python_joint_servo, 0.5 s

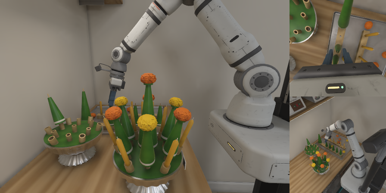R joints 15 32 103 15 33 -45, 629 -123 944, 25 8 -97, 31 -95 0, 32. Torso joints 506. Base. Camera 441 547 1156, 3 -96 -26, -100 -4 0
arm.servo_j([0.267, 0.561, 1.797, 0.266, 0.579, -0.790])
arm.gripper.move(0.032)
torso.move(0.506)
base.move(0.000, 0.000, 0.000)

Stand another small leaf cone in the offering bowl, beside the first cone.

arm.servo_j([0.269, 0.630, 1.815, 0.307, 0.496, -0.840])
